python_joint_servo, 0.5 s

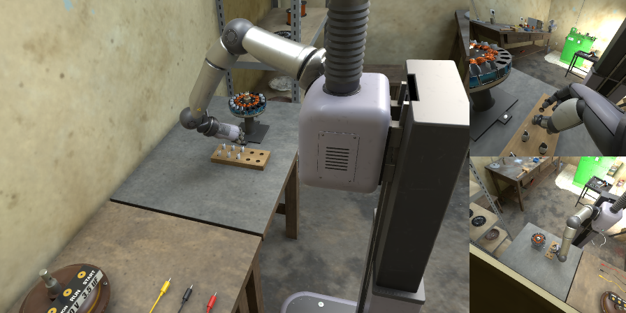R joints 112 21 13 86 130 80 41, 393 -317 887, -3 -57 -82, -100 4 1, 8, tips 13 24 104, 13 54 105, 5 37 63, -9 34 56. Torso joints 816. Base. Camera 27 624 1586, 30 -73 -61, -95 -30 -11
arm.servo_j([1.955, 0.362, 0.222, 1.501, 2.267, 1.404, 0.711])
arm.gripper.move(0.008)
arm.move_thumb(0.013, 0.024, 0.104)
arm.move_index(0.013, 0.054, 0.105)
arm.move_middle(0.005, 0.037, 0.063)
arm.move_ring(-0.009, 0.034, 0.056)
torso.move(0.816)
base.move(0.000, 0.000, 0.000)

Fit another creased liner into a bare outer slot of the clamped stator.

arm.servo_j([1.893, 0.387, 0.238, 1.447, 2.314, 1.385, 0.742])
arm.gripper.move(0.009)
arm.move_index(0.013, 0.055, 0.105)
arm.move_middle(0.006, 0.037, 0.062)
